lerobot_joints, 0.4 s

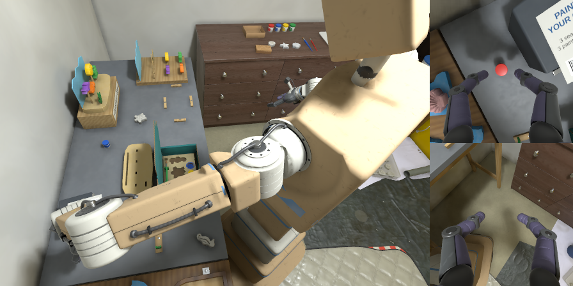R joints -19 34 -5 126 -28 -57 144, 362 -311 127, 64 5 -77, 8 -100 0, 60, tips 0 -39 146, 0 38 147. L joints 73 75 -123 70 -29 0 -138, 311 666 62, 21 18 -96, 65 -76 0, 48, tips 0 32 146, 0 -32 147. Torso joints 630. Base. Camera -85 513 926, 43 -42 -80, -64 -77 7
{"right_j1.pos": -18.8, "right_j2.pos": 34.1, "right_j3.pos": -4.8, "right_j4.pos": 126.5, "right_j5.pos": -28.4, "right_j6.pos": -57.2, "right_j7.pos": 143.9, "right_grip.pos": 48, "right_thumb_x.pos": 0.0, "right_thumb_y.pos": -38.7, "right_thumb_z.pos": 146.2, "right_index_x.pos": 0.0, "right_index_y.pos": 37.8, "right_index_z.pos": 146.6, "left_j1.pos": 72.6, "left_j2.pos": 75.3, "left_j3.pos": -122.5, "left_j4.pos": 69.6, "left_j5.pos": -29.0, "left_j6.pos": 0.5, "left_j7.pos": -137.5, "left_grip.pos": 38, "left_thumb_x.pos": 0.0, "left_thumb_y.pos": 32.3, "left_thumb_z.pos": 146.0, "left_index_x.pos": 0.0, "left_index_y.pos": -32.2, "left_index_z.pos": 146.5, "t1.pos": 629.5, "forward.pos": 0.0, "left.pos": 0.0, "turn_left.pos": 0.0}

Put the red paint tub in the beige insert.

{"right_j1.pos": -18.8, "right_j2.pos": 34.1, "right_j3.pos": -4.8, "right_j4.pos": 126.5, "right_j5.pos": -28.3, "right_j6.pos": -57.2, "right_j7.pos": 143.8, "right_grip.pos": 48, "right_thumb_x.pos": 0.0, "right_thumb_y.pos": -38.9, "right_thumb_z.pos": 146.3, "right_index_x.pos": 0.0, "right_index_y.pos": 37.9, "right_index_z.pos": 147.0, "left_j1.pos": 65.5, "left_j2.pos": 69.9, "left_j3.pos": -122.7, "left_j4.pos": 62.3, "left_j5.pos": -23.0, "left_j6.pos": 3.6, "left_j7.pos": -134.8, "left_grip.pos": 38, "left_thumb_x.pos": 0.0, "left_thumb_y.pos": 32.7, "left_thumb_z.pos": 146.0, "left_index_x.pos": 0.0, "left_index_y.pos": -32.2, "left_index_z.pos": 146.5, "t1.pos": 629.5, "forward.pos": -0.1, "left.pos": 0.0, "turn_left.pos": 0.0}
